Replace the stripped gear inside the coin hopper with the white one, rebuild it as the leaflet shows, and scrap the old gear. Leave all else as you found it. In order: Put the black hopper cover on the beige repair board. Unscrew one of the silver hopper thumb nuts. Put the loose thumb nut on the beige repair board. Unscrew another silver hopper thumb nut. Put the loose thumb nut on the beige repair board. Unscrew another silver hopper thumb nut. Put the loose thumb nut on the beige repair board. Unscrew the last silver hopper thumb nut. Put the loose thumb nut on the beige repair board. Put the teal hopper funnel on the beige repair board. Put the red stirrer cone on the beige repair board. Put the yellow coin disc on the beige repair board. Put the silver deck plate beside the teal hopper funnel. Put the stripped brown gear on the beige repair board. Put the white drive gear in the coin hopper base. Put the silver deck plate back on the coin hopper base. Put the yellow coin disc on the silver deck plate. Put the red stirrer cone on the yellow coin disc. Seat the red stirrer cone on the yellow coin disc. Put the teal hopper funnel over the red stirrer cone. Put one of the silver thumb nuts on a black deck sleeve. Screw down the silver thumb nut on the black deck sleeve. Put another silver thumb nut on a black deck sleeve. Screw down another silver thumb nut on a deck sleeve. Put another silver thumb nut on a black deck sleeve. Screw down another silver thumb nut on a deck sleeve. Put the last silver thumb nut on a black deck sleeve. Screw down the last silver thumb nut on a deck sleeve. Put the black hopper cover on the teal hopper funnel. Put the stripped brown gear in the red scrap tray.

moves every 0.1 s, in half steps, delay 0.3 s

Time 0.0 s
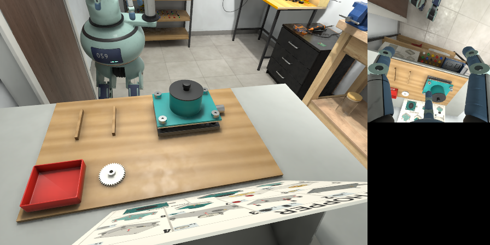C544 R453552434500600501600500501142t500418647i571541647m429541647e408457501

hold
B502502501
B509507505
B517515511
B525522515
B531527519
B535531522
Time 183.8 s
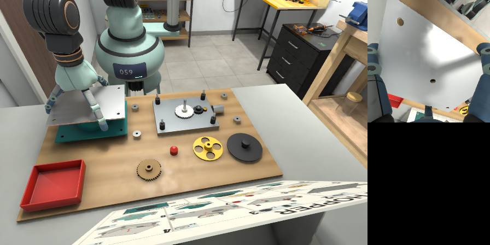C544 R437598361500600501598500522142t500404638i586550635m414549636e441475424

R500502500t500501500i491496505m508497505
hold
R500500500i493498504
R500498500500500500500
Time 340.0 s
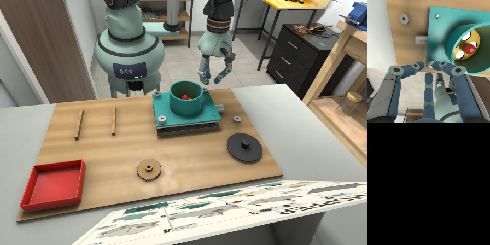C544 R528586388500600500400500503029t500476647i519510646m481511646e475475436

R546508463498400499500
R544514464500400500500
R540524467500402500500
R537534470498402499500
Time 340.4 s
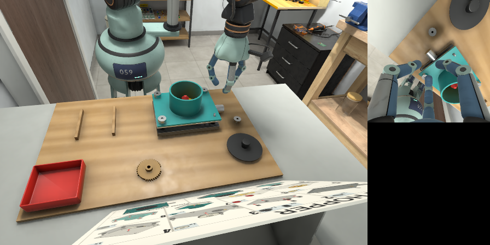C544 R537586379500600500425500434035t500474647i522512646m478512647e482482431

R529544476498400499500
R520550484498406499500
R512554489498440499500
R506552496500478500500
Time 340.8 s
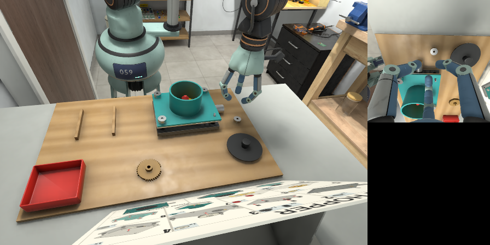C544 R545590373500600501482501402035t500474647i522512646m478512647e488489426

R503534499
hold
hold
hold
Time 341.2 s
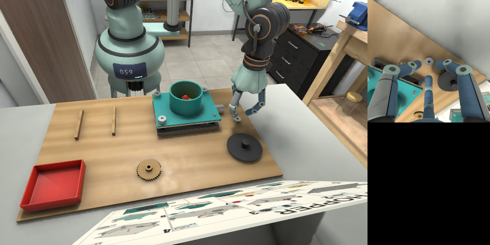C544 R548603371500600501527501404035t500474647i522512646m478512647e492498422

R500516500500498500500
R502530501
R502530501
R500520500
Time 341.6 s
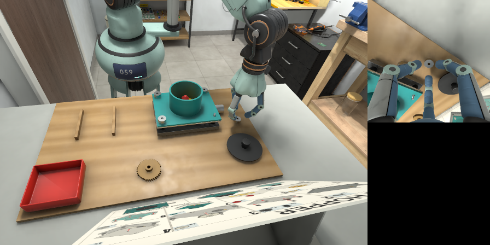C544 R548603371500600500527500404035t500474647i522512646m478512647e492497422

R500510500499500497500
R500504500
R500500500500500500500
R500500500t500505500i496498500m505497500
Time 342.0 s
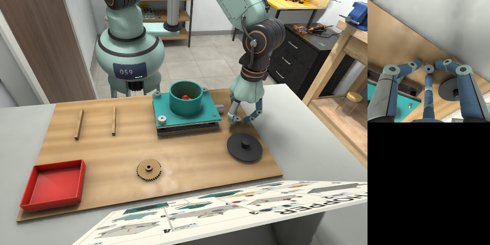C544 R548609371500600501528501404035t500474647i522512646m478512647e494500421

hold
Rt500505500i496498500m505497500
Rt500505500i496498500m505497500
Rt500505500i496498500m505497500
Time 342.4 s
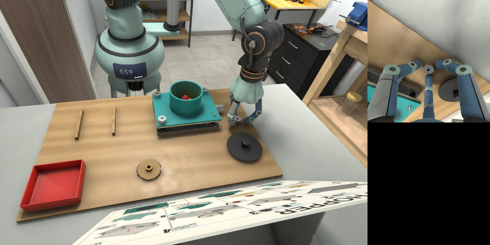C544 R549609371500600500528500404030t500477647i520511646m480511647e494500421

Rt500505500i496498500m505497500
Rt500502499i498499499m503498498
Rt500506497i493496496m508495495
Rt500510495i488493493m513492492
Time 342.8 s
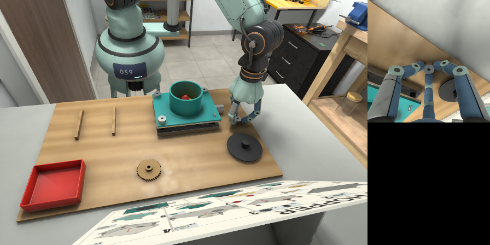C544 R548609371500600500528500404020t500482647i516509647m485509647e494500421

Rt500511495i486492493m514492492
Ri487493493
Rt500509496i489494495m511494494
Rt500507497i491495496m509495496
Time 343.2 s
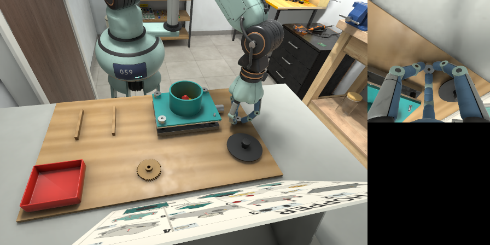C544 R548609371500600500528500404018t500483647i516509646m486508646e494500421

hold
hold
R500486500
R498470499500498500500
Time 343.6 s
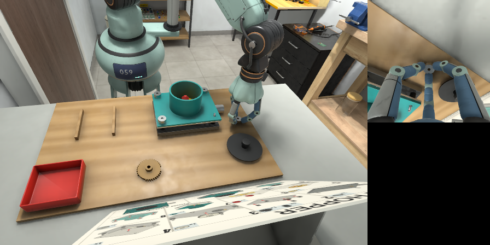C544 R548609371500600500528500404018t500483646i516509646m486508647e494500421

R498454499500484500500
R496444499500466500500
R494444500500436500500
R490450499499410502500i490494495m510494494
